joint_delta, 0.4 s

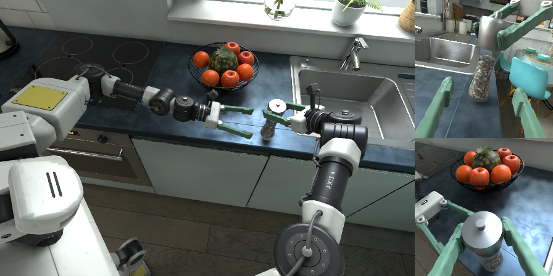R joints 136 5 -108 37 -28 56 -106, 818 56 164, 8 84 -54, 100 -6 5, 55. L joints 105 48 -86 104 1 -12 -104, 763 108 78, 71 -69 -15, -70 -72 0, 100. Torso joints 326. Camera 312 -226 769, 34 44 -83, 80 -60 1

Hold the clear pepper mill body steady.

R502490495490480493527491 L499500500500501500498500
